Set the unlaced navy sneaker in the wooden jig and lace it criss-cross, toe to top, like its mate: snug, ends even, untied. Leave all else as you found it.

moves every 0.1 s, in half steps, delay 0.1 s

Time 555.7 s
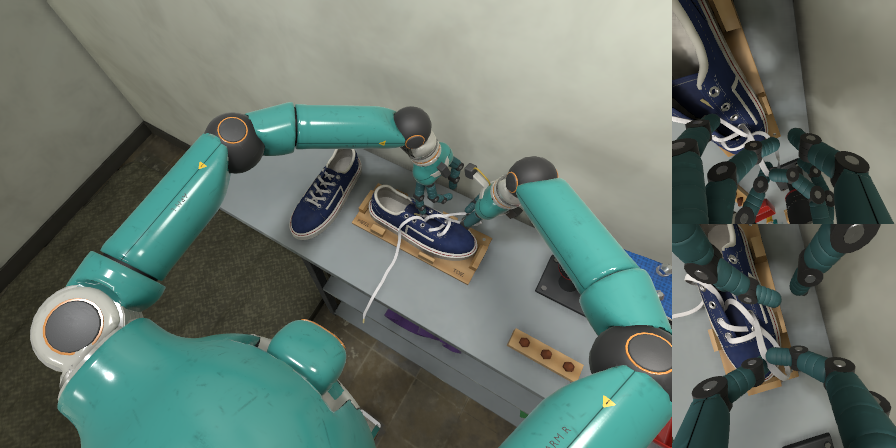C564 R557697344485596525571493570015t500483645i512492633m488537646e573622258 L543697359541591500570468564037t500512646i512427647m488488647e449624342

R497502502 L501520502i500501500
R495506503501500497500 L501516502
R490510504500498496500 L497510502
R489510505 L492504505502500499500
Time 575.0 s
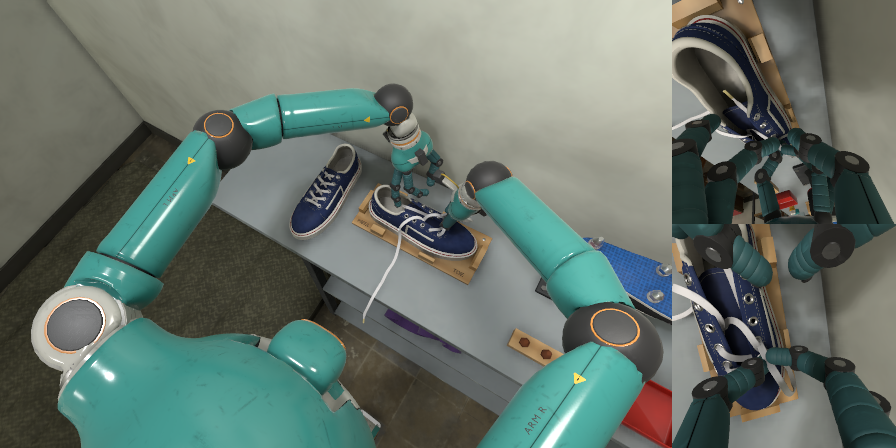C564 R549704349495596527562482576015t500483645i512492633m488537646e567623265 L527694360528595486582484555037t500512646i512428647m488489647e441622346

L441510478513518520500
L463512486508512516500
L481512493
hold
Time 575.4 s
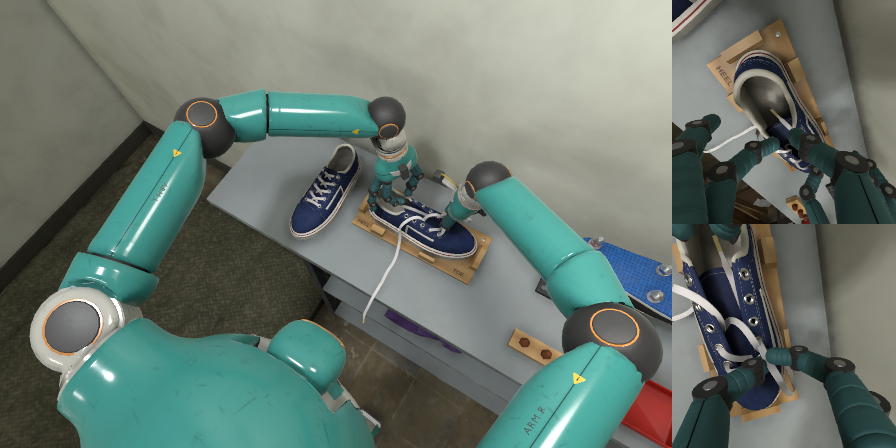C564 R549704349495596527563482576015t500483645i512492633m488537646e567623265 L518696357516598491588490546037t500512646i512428647m488489647e438619347

hold
L500500500500502500500
hold
hold
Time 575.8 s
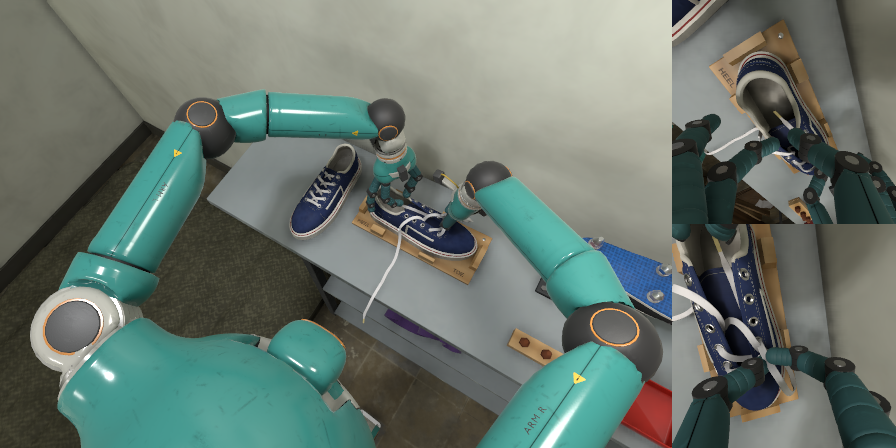C564 R549704349495596527562482576015t500483645i512492633m488537646e567623265 L518697357516598491588490546037t500512646i512428647m488489647e438619347

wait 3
R497500499499500498500
R496498500500500496500
R492498503498500494500e489486509
R490498504498500494500
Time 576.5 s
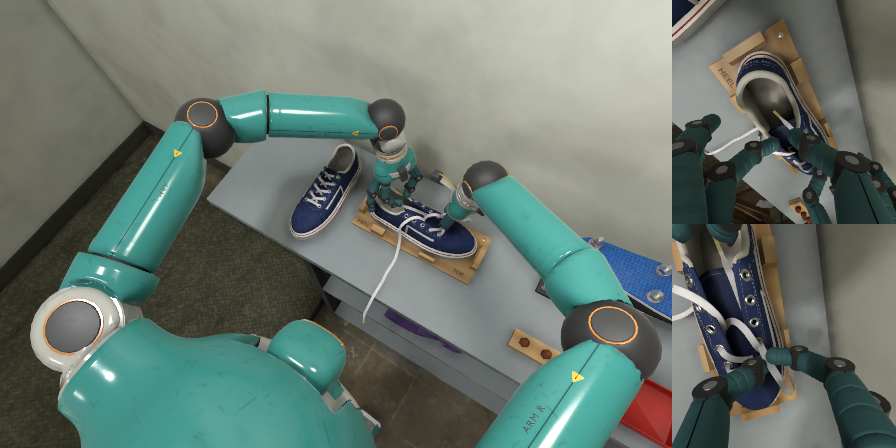C564 R548704349498596526562481576015t500483645i512492633m488537646e566622266 L518697357516598490588490546037t500512646i512428647m488489647e438619347

R490496504500500493500
R489498502500498493500
R492498503498498494500
R494498502500500496500
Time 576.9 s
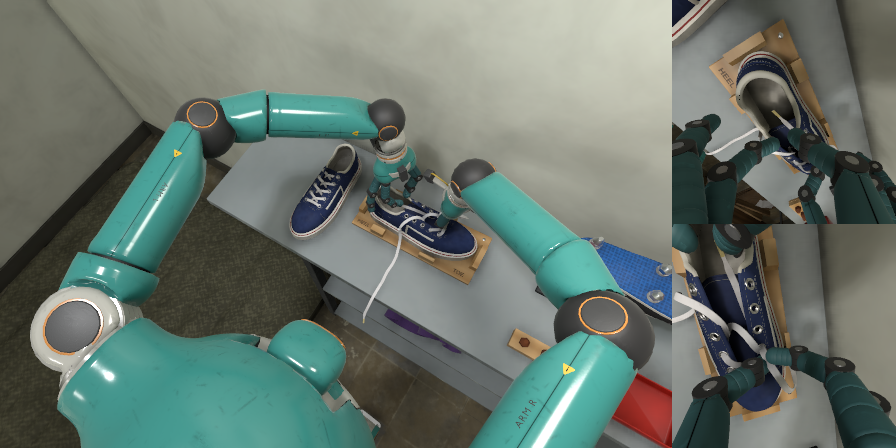C564 R546703349502597526560478577015t500483645i512492633m488537646e564620267 L518697357516598490588490546037t500512646i512428647m488489647e438619347

R497498502
R498500501499500498500
hold
hold
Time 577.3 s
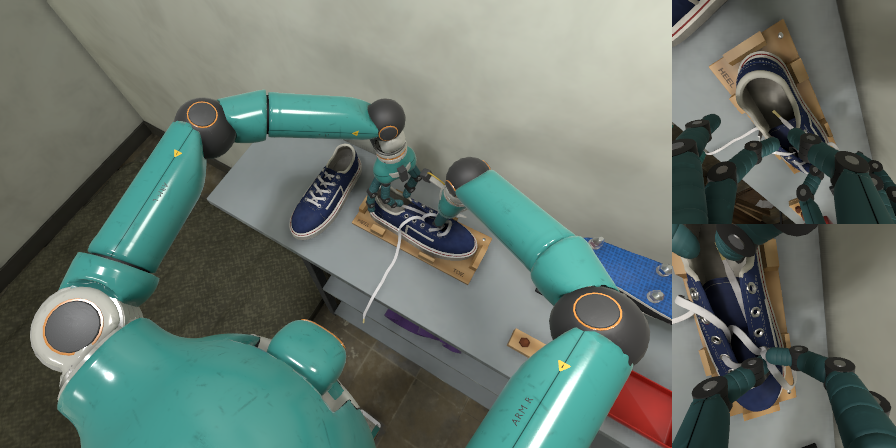C564 R545703350504597526560478577015t500483645i512492633m488537646e563620269 L518697357516598490588490546037t500512646i512428647m488489647e438619347

hold
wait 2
L499502503501506502500
L496504505501512502500
L494506506504520502500
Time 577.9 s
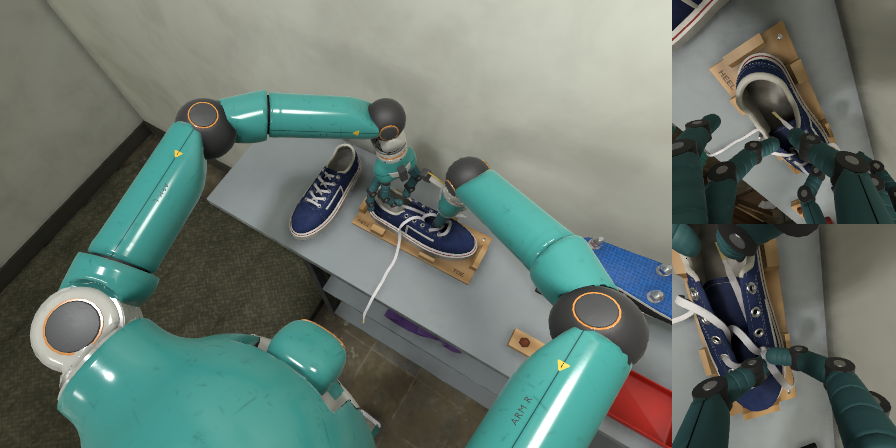C564 R545703350504597526560478577015t500483645i512492633m488537646e563620269 L517697357515598490590490542037t500512646i512428647m488489647e439620347

L492508510504526502500
L493516507504524502500
L494522506501516502500
L497526502
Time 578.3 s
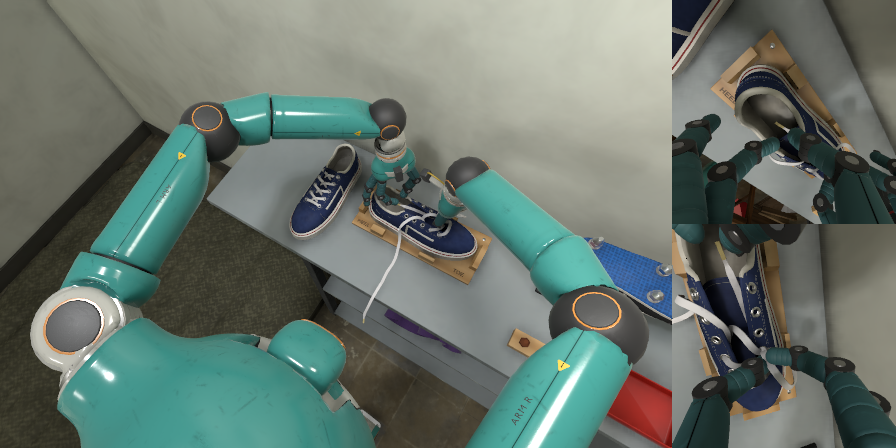C564 R545703350504597525560478577015t500483645i512492633m488537646e563620269 L516700359512599490596491526037t500512646i512428647m488489647e440622346

L500524500
L500522500502500499500
L500518500
L500514500
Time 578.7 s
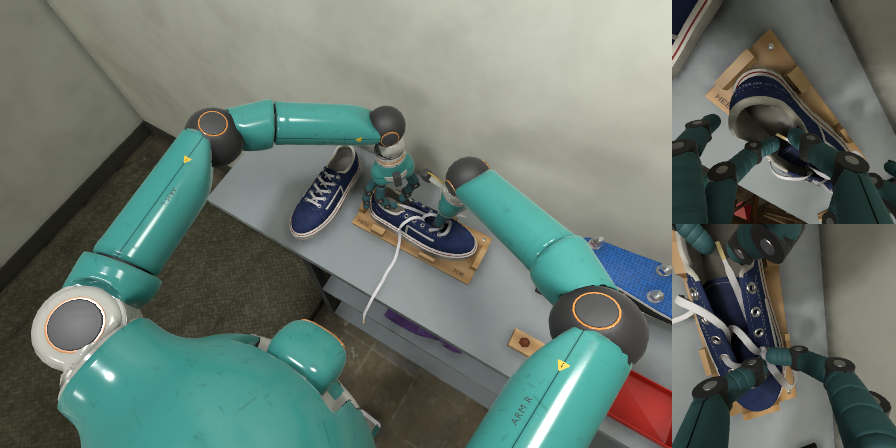C564 R545703350504597525560478577015t500483645i512492633m488537646e563620269 L516705359512599491596491525037t500512646i512428647m488489647e440625346

L501510502
hold
Lt500503500
Lt500504501
Lt500506501
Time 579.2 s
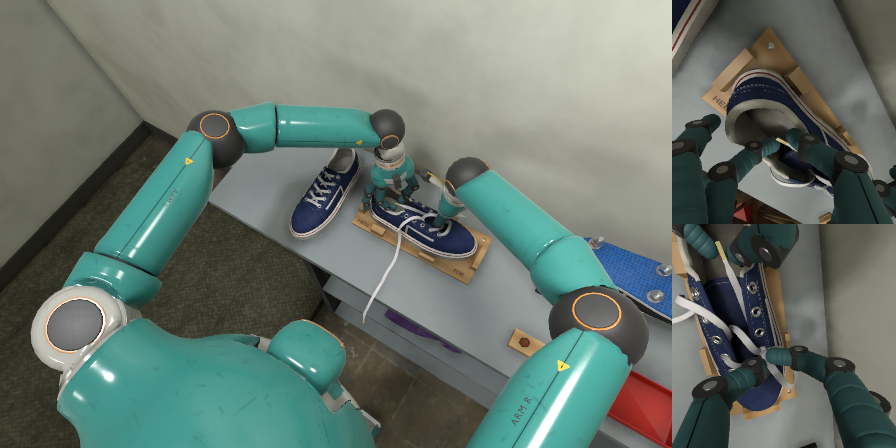C564 R545703350504597525560478577015t500483645i512492633m488537646e563620269 L515706359512599491596491525036t500512645i512428647m488490646e440625346

Lt500507502
Lt500508503
Lt500506503m500498501
Lm500497501
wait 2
Lt500494499m500506499
Lt500493499
hold
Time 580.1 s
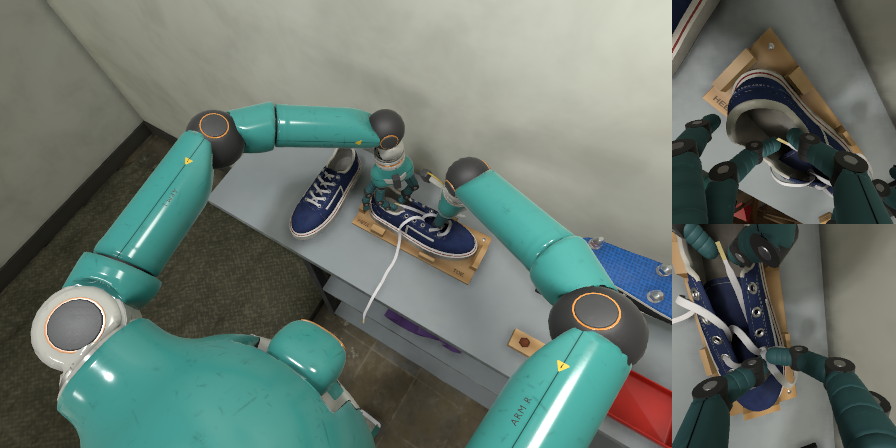C564 R545703350503597525560478577015t500483645i512492633m488537646e563620269 L516706359512599491596491526031t500508645i512428647m488492646e440625346

Lt500496499m500503499
Rt500502500 Lt500499499m500501499
Rt500501500 Lt500501499
Lt500501500
hold
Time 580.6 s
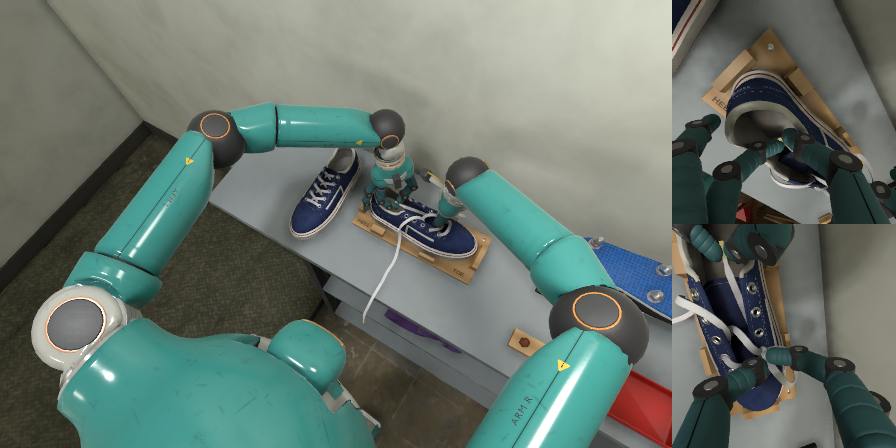C564 R545703350504597526560478577014t500483646i512492634m488537646e563620269 L516706359512599491596491526029t500507645i512428647m488494645e440625346

hold
Rt500496499
hold
Rt500496499
Rt500494500
Rt500493501
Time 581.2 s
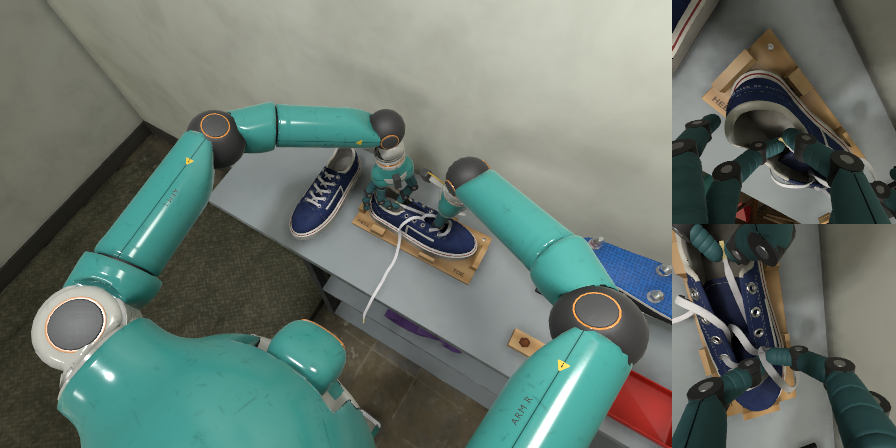C564 R545703350504597526560478577018t500480645i512492633m488537646e563620269 L516706359512599491596491526029t500507645i512428647m488494645e440625346

Rt500492501
Rt500491501
Rt500490502
Rt500490502
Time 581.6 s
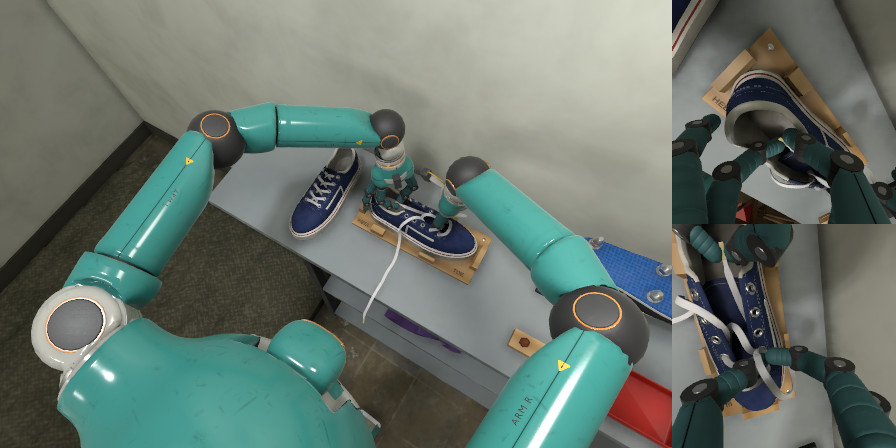C564 R546702350504597526560477577023t500475645i512492633m488537646e563620269 L516706359512599491596491526029t500507645i512428647m488494645e440625346

Rt500490502
Rt500490502
Rt500490502
Rt500490502
R496502493t500489502
R494496490
R493486485
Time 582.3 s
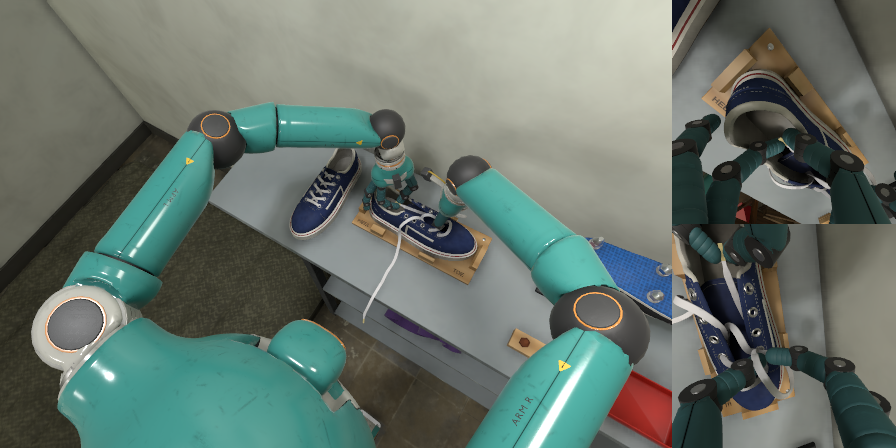C564 R545702350504597526560477577026t500471645i512492633m488537646e564619268 L516706359512599491596491526029t500507645i512428647m488494645e440626346

R495474482t500492500
R506462480502498506500t500500499 L498498501
R512460478503496512500t500503499 L496498500
R515472479503496519500t500505499 L492496503
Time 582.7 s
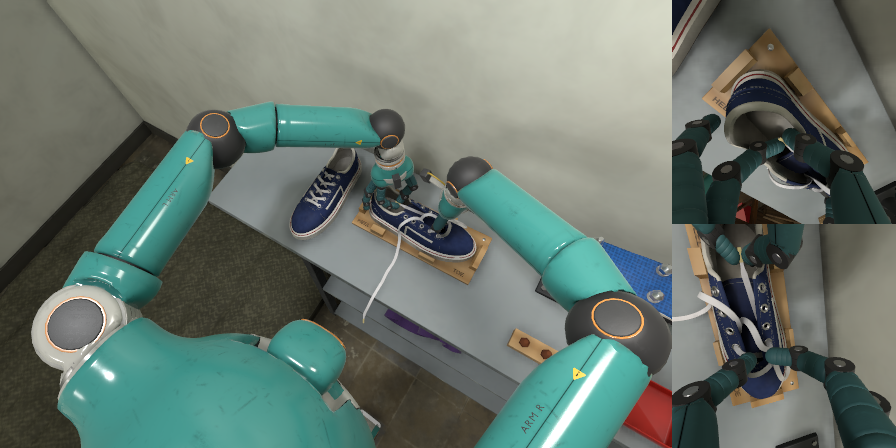C564 R545696345501596526560479577034t500463646i512492633m488537646e569615263 L515706359512599491596491526029t500507645i512428647m488494645e440625346

R510484479504494526500 L488494508
R509492480508492531500 L487494509
R510496479507492533500 L487492509
R510498479507490533500e530530457 L488490508
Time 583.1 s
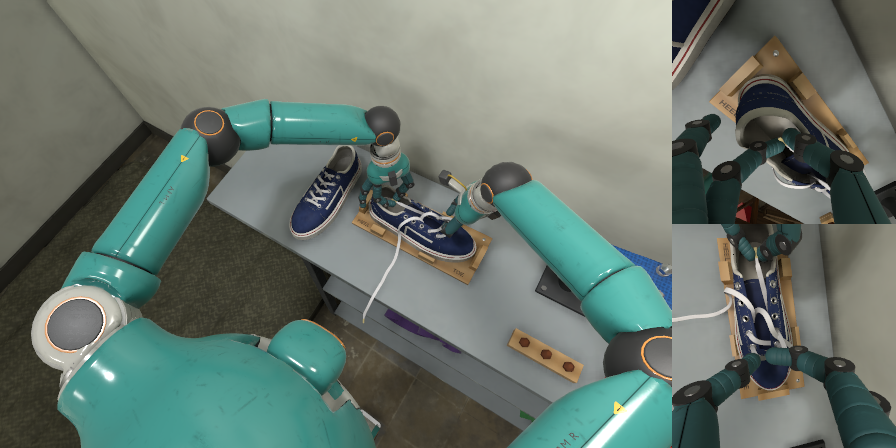C564 R547692341481593530560487579030t500467645i512492633m488537646e577620253 L513705361512599491596491526029t500507645i512428647m488494645e437624347

R509498480506490532500 L488488508
R507496481508492531500 L488484508
R507498481507492529500 L488478508
R508498486505494523500 L490474506
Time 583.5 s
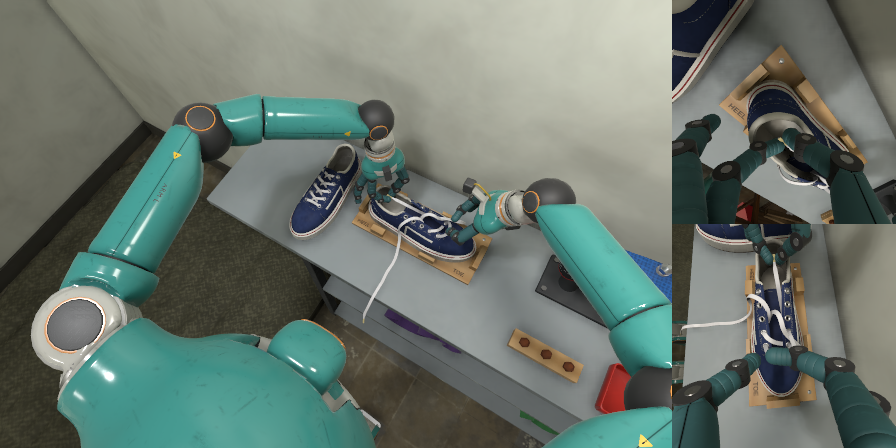C564 R548692337458585533556496583030t500468645i512492633m488537646e581627245 L510702363512599491596491526029t500507645i512428647m488494645e434622348

R504498491504496517500 L490476506
L490482506
L493486504
hold
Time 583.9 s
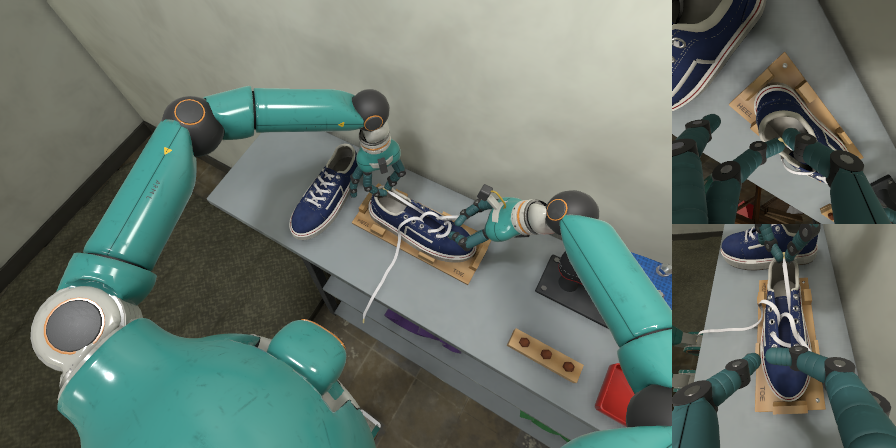C564 R549691335449579533554500584030t500468645i512492633m488537646e582630243 L508697364512599491596491526029t500507645i512428647m488494645e432619349

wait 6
Lt500498499m500502499
hold
hold
hold
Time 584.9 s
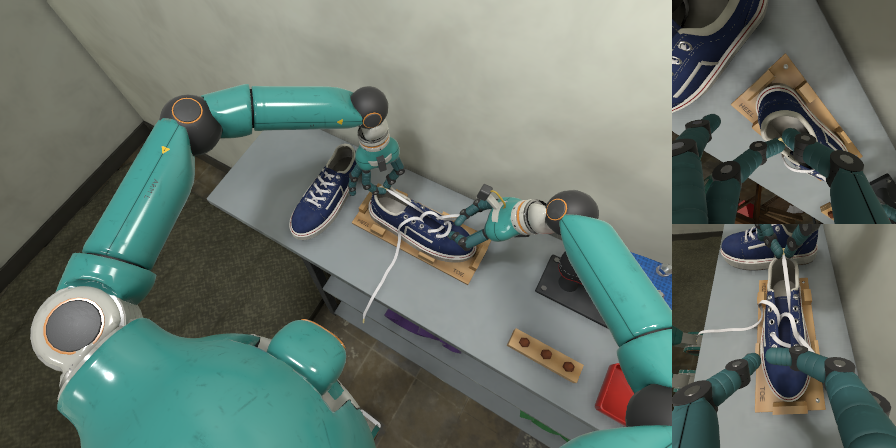C564 R549691335449579533554500584030t500468645i512492633m488537646e582630243 L508696364512599491596491526029t500507644i512428647m488494645e432619349

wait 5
R503500498 L492490503
R507498496 L484480505501500502500e491478501
R512496492 L475464506504498507500
R515494490 L468452506506496510500
R516496488 L460442504510494515500
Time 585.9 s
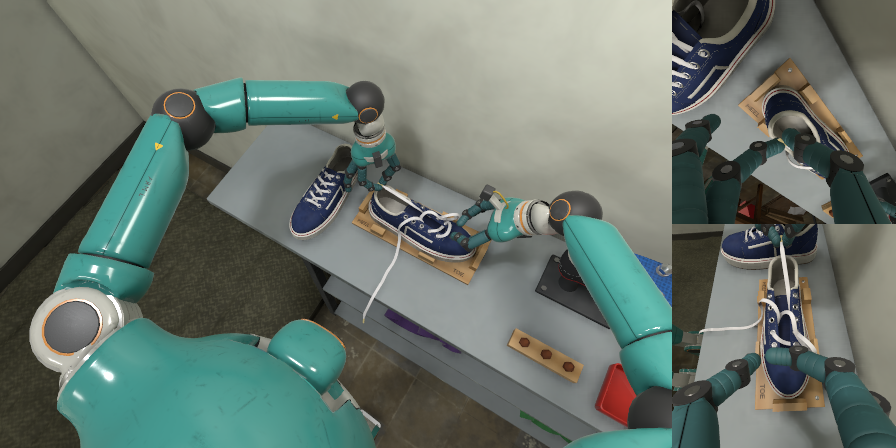C564 R551690334449579533554499584030t500468645i512492633m488537646e583629242 L504691365509599493596493526028t500507644i512428647m488494645e429613349

R516494488 L455436500514494517500
R513494491 L453434497514494517500
R508496495 L453436497512494519500
L454436498513494520500
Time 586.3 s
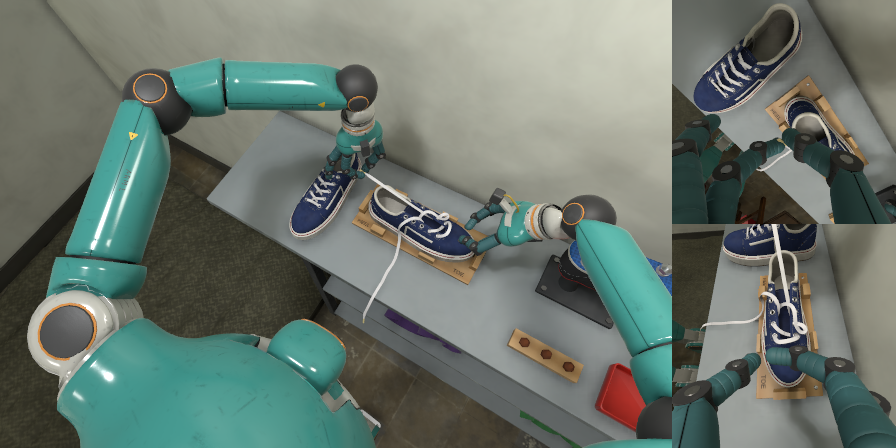C564 R554689332449579533554500584030t500468645i512492633m488537646e584629239 L494677365497600502595502531028t500507644i512428647m488494645e424601348

L457440499514494517500
L461450499511494514500
L467460500506496510500
L473470503503498505500
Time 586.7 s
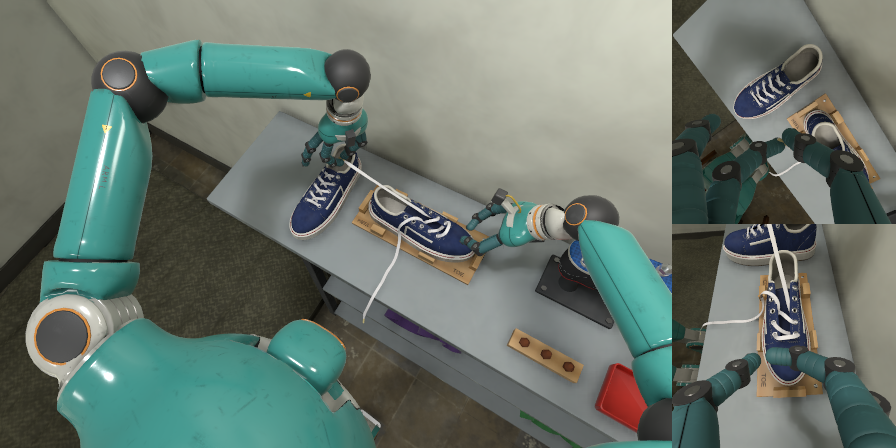C564 R554689331449579533554500584030t500468645i512492633m488537646e584629239 L485665365486598511593510535028t500507644i512428647m488494645e421593346

L477478505
L482484505501500502500
L486486504
L490492504
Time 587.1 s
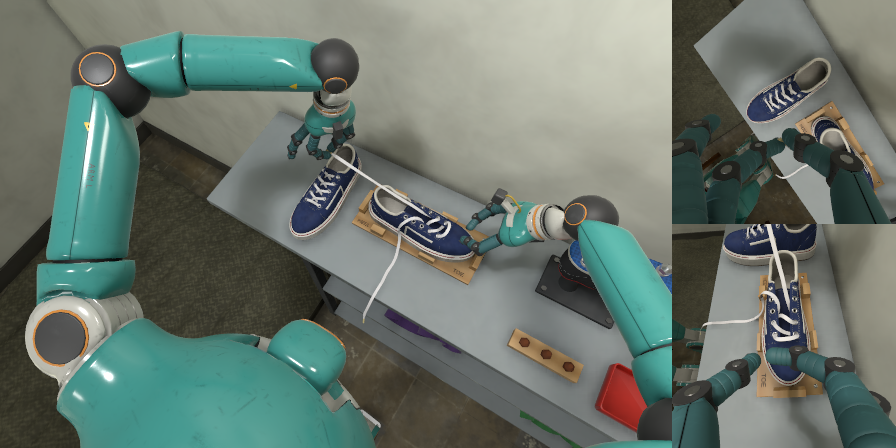C564 R554689331449579533554500584030t500468645i512492633m488537646e584629239 L480660366484598512593511536028t500507644i512428647m488494645e417591345

L492494503
hold
hold
hold
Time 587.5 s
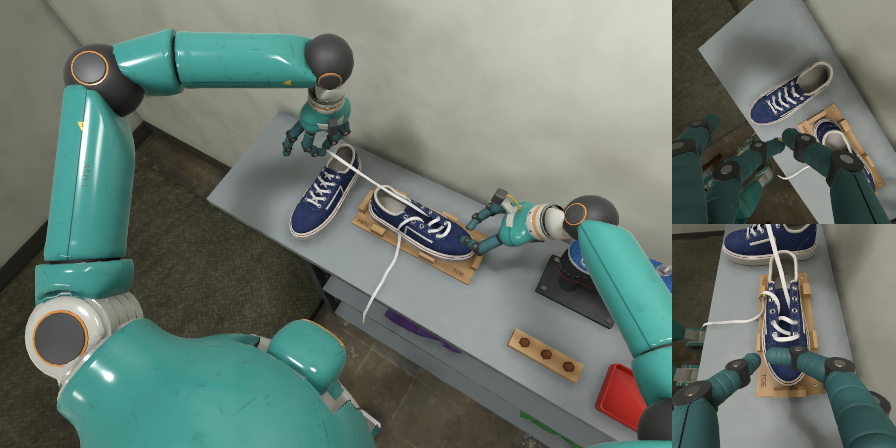C564 R554689331449579533554500584030t500468645i512492633m488537646e584629239 L479659366484598512593511536028t500507644i512428647m488494645e416591345

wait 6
L498498501
L497496502
L492494503
L489490505
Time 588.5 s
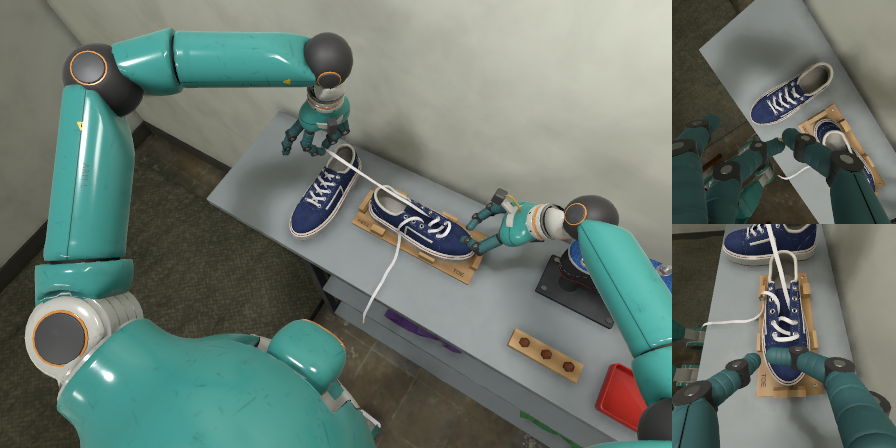C564 R554689331449579533554500584030t500468645i512492633m488537646e584629239 L478659366484598512593511536028t500507644i512428647m488494645e415591345

L484488505
L483486506
L484486505
L488488503
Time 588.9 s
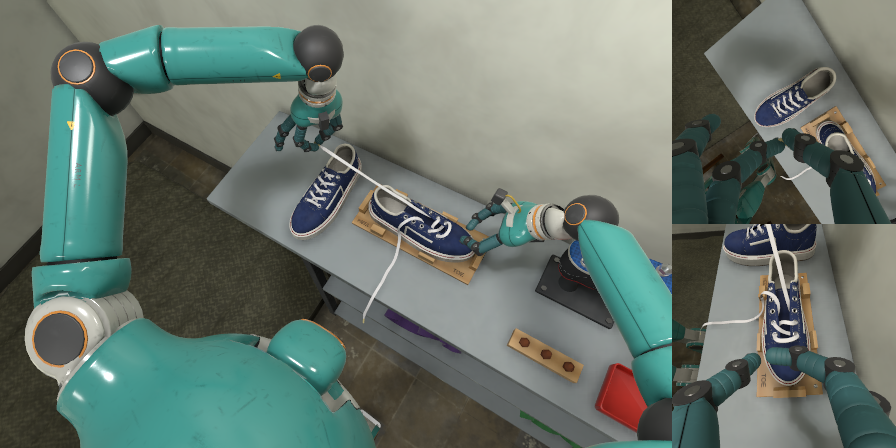C564 R554689331449579533554500584030t500468645i512492633m488537646e584629239 L475656368484598512593511536028t500507644i512428647m488494645e412589345

L489492502
L492496503
L497498502
hold
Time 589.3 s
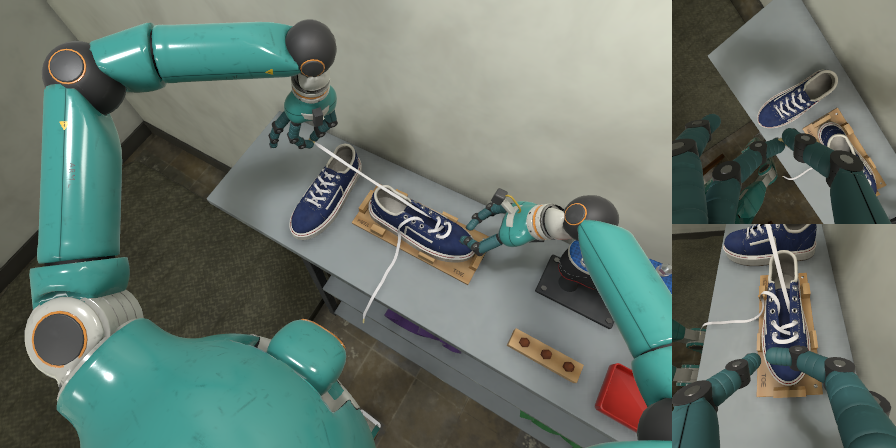C564 R554689331449579533554500584030t500468645i512492633m488537646e584629239 L473655368484598512593511536028t500507644i512428647m488494645e410589345

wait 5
L497498499
L494494502
L490490504
L488490503
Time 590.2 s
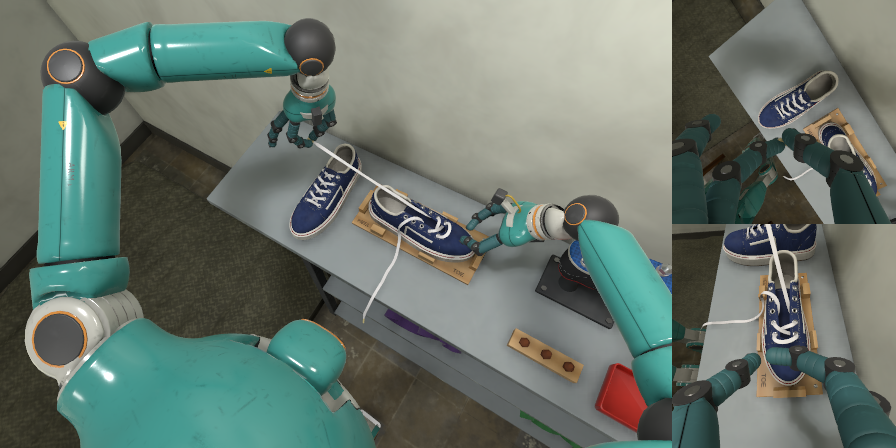C564 R554689331449579533554500584030t500468645i512492633m488537646e584629239 L472654368484598512593511536028t500507644i512428647m488494645e409589345

L488492503
L492494503
hold
hold
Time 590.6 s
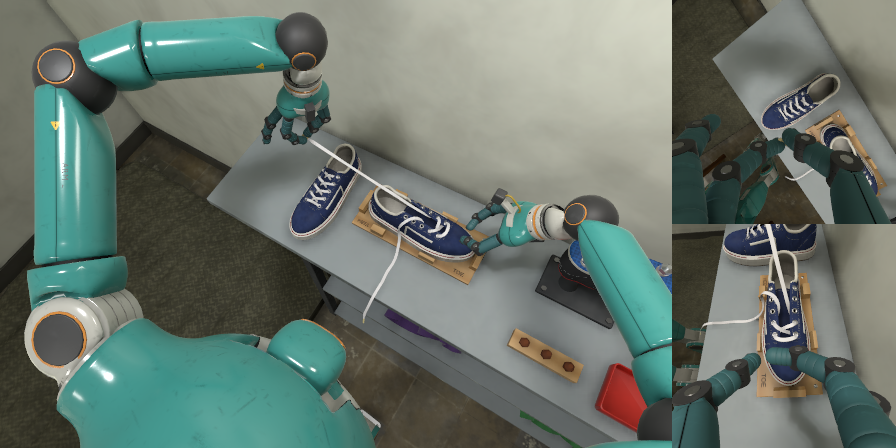C564 R554689331449579533554500584030t500468645i512492633m488537646e584629239 L470652369484598512593511536028t500507644i512428647m488494645e407588344

hold
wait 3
L496498500
L494494502
L492492503
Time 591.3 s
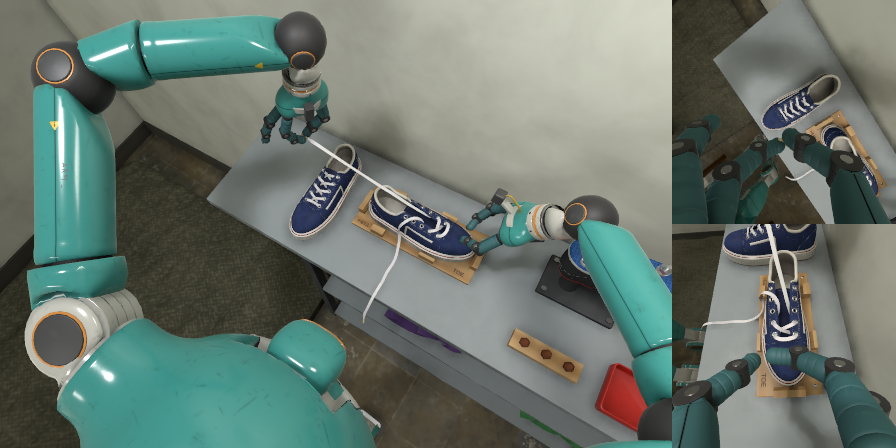C564 R554689331449579533554500584030t500468645i512492633m488537646e584629239 L470652369484598512593511536028t500507644i512428647m488494645e407588344

L492494503
hold
hold
hold
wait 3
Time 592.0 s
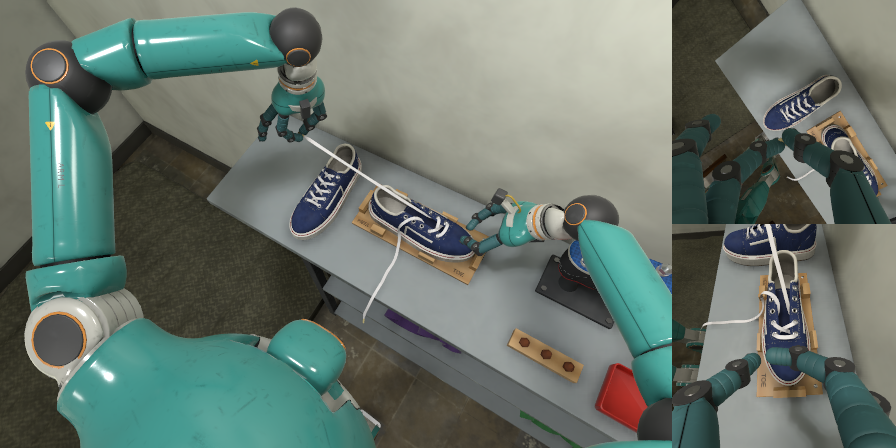C564 R554689331449579533554500584030t500468645i512492633m488537646e584629239 L469651369484598512593511536028t500507644i512428647m488494645e406588344

L498498501
hold
L498496501
L497498499
L497498499
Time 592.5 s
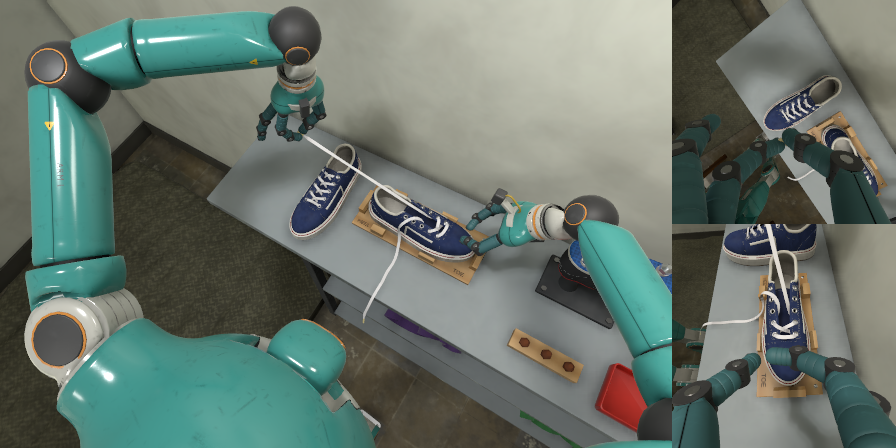C564 R554689331449579533554500584030t500468645i512492633m488537646e584629239 L468650369484598512593511536028t500507644i512428647m488494645e406588344

L498500501
hold
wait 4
L497506499499500498500
L494516502498500497500e488502500
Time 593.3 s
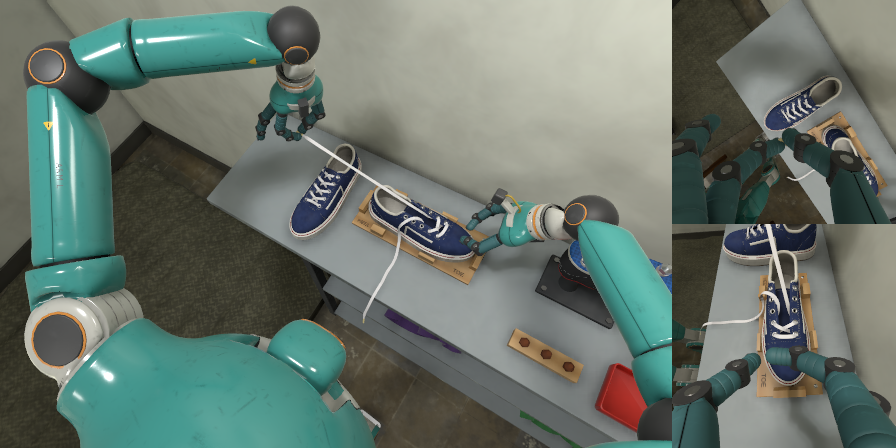C564 R554689331449579533554500584030t500468645i512492633m488537646e584629239 L468651370484598512593510536028t500507644i512428647m488494645e405588344

R492496505501500502500 L486530504496500493500e478508502
R479490511500500504500 L480540506495500492500
R461480520503500508500 L475550506492500488500
R447474529504500510500 L472558508490500488500
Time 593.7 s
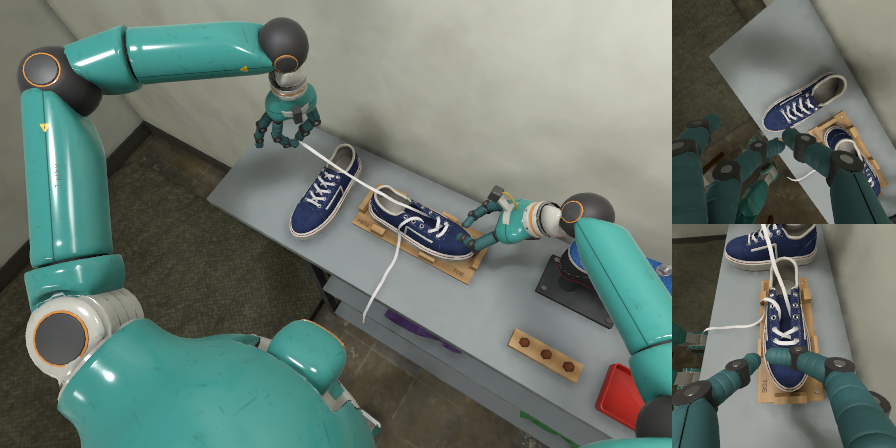C564 R549687334446577534554500584030t500468645i512492633m488537646e583629241 L464659370490599508593506536028t500507644i512428647m488494645e399591345

R434474535503502512500e486496530 L471562507490500488500
R423476539503502512500e480498536 L471562507491500487500
R420482542504500514500e478506540 L471562507491500487500
R416488544505500516500 L471562507491500487500
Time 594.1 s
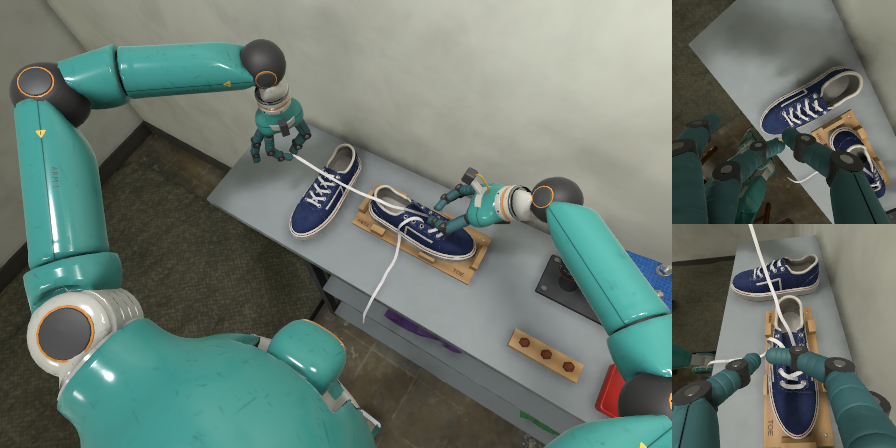C564 R536682341441572536555503584030t500468645i512492633m488537646e580629246 L459671372499600502594501535028t500507644i512428647m488494645e392596346

R416496544504502517500 L475558506492498488500
R417496545505502516500 L480544506494498490500
R415502542504500514500 L485532502495500492500
R415508538504500514500e460526542 L489522502
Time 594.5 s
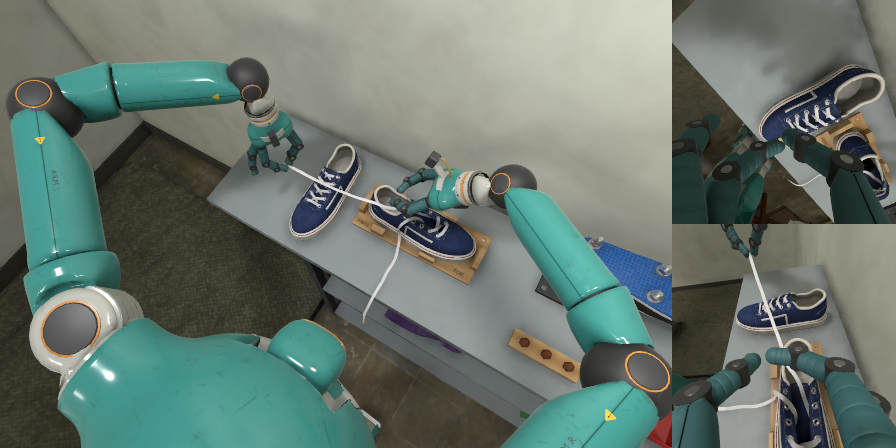C564 R515681352432563538554507584030t500468645i512492633m488537646e572635258 L454683373507600496593495536028t500507644i512428647m488494645e384603346

R417518534505502516500e462532536
R421528529505502516500e462540529 L498502501
R429538519504500514500
R441536512503500512500
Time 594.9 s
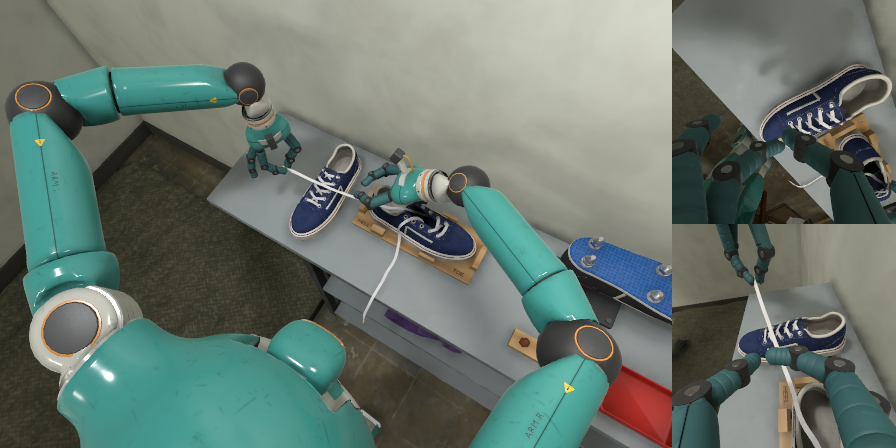C564 R500685358427555540554510584030t500468645i512492633m488537646e565640264 L453684373508600496593494536028t500507644i512428647m488494645e384604346

R457530506501502509500
R472518504
R487508501501500502500
hold
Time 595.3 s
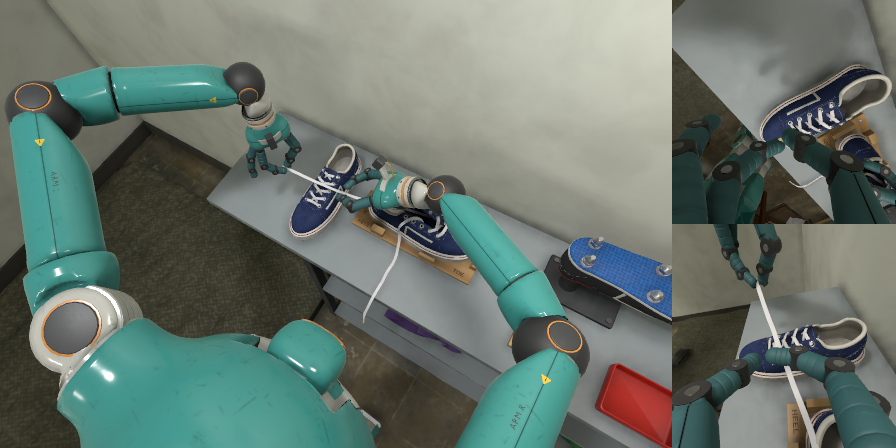C564 R491691359424550541553512584030t500468645i512492633m488537646e560648267 L453684373508600496593494536028t500507644i512428647m488494645e384604345

hold
hold
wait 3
R499512503502506499500
R499524506501512497500
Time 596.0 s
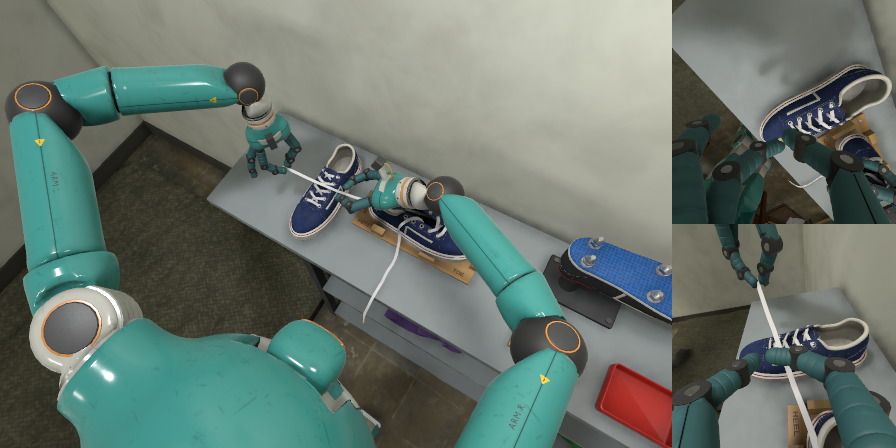C564 R491691360424550542554512584030t500468645i512492633m488537646e560648266 L453684373508600496593494536028t500507644i512428647m488494645e384604345

R497536507501514497500
R496538512502512496500
R496534517502508499500
R497526518
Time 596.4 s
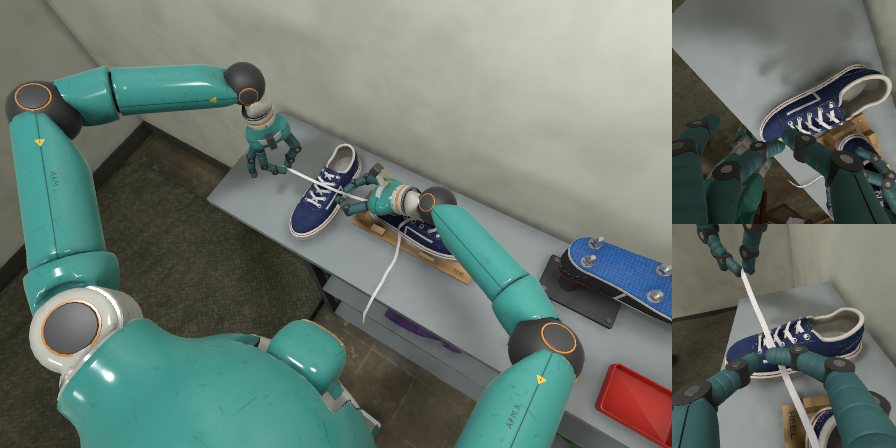C564 R490698362429551549561510579030t500468645i512492633m488537646e558652267 L453684373508600496593494536028t500507644i512428647m488494645e384604346

R497518514
R499510510
R500506504
R501504502
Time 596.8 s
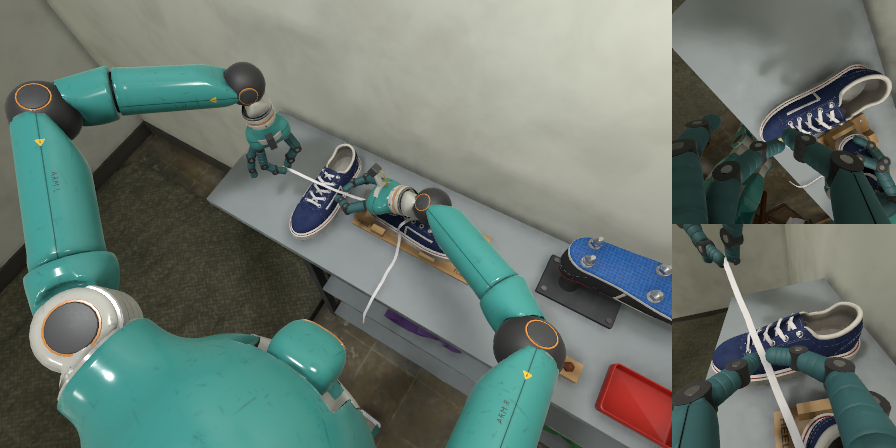C564 R490702364429551549562510578030t500468645i512492633m488537646e555654268 L453684373508600496593494536028t500507644i512428647m488494645e384604346

hold
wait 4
Rt500503501
hold
Rt500504501
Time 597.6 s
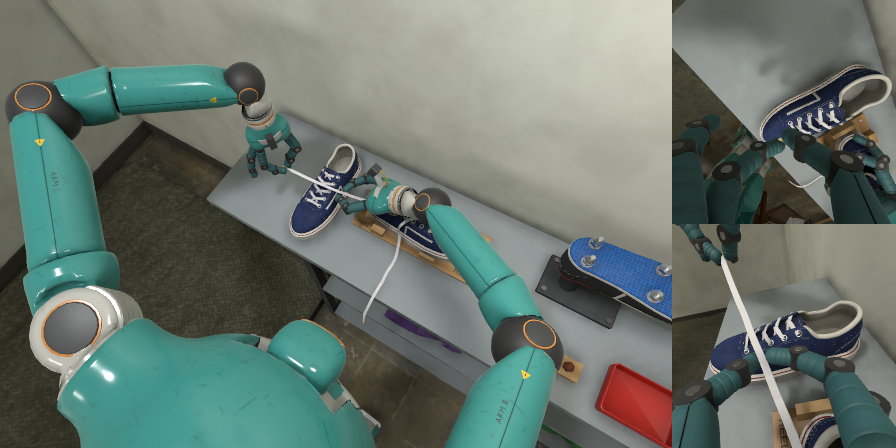C564 R490702365430551549562510578028t500469646i512492633m488537646e555654268 L453684373508600496593494536028t500507644i512428647m488494645e384604346

Rt500505500
Rt500505500
Rt500506500
Rt500505500
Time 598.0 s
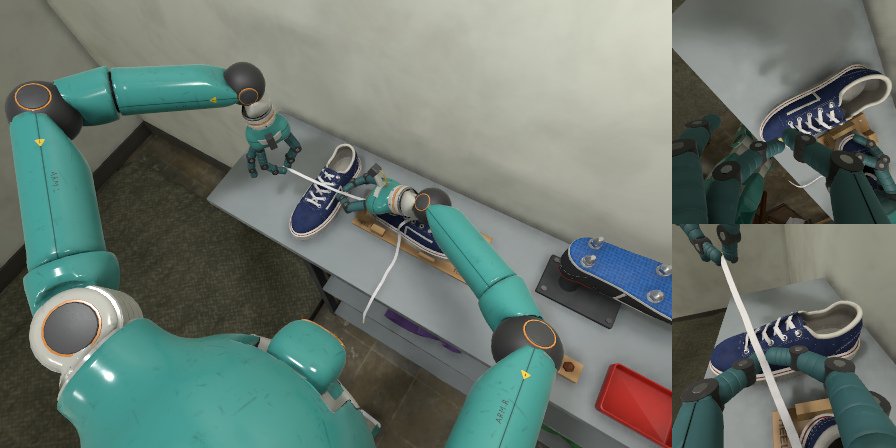C564 R490702365430551549562510578023t500475646i512492633m488537646e555654268 L453684373508600496593494536028t500507644i512428647m488494645e384604346

Rt500506500
Rt500506499
Rt500506499
hold
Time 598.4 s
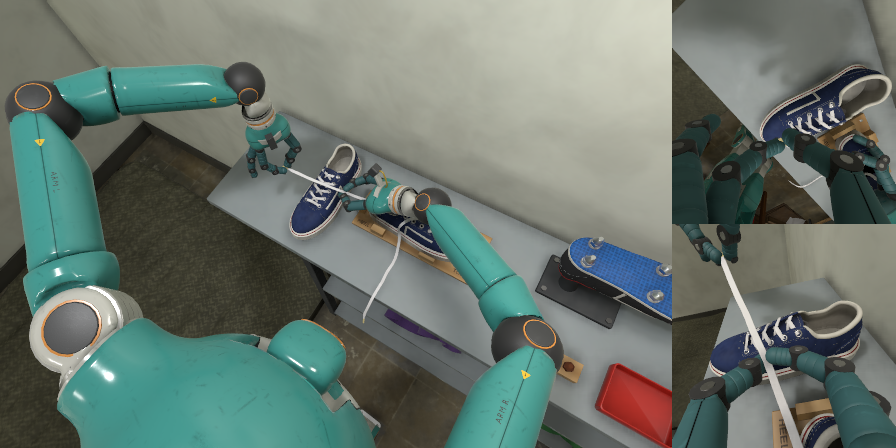C564 R490702365430551549562510578017t500481646i512492633m488537646e555654268 L453684373508600496593494536028t500507644i512428647m488494645e384604346

hold
hold
Lt500506501m500495501
hold
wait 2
